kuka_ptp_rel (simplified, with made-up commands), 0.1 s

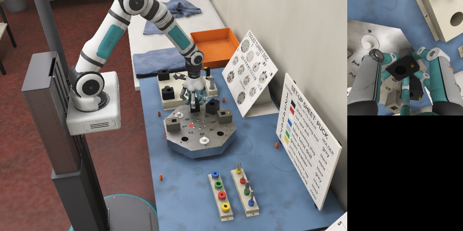R joints -19 34 114 0 33 18, 512 158 124, -1 0 -100, 100 2 -1, 44, tips 0 -35 147, 37 -13 146, 15 23 146, -15 23 146, -38 -14 146. Torso joints 819. Base. Camera 278 -1207 1192, 7 77 -64, 99 -14 -6

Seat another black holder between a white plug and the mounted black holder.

PTP_REL {A1 -0.01, A2 -0.04, A3 -0.01, A4 -0.01, A5 0.05, A6 0.01}
GRIP(45.2)
SET_thumb({thumb_x 0.0, thumb_y -1.0, thumb_z -0.7})
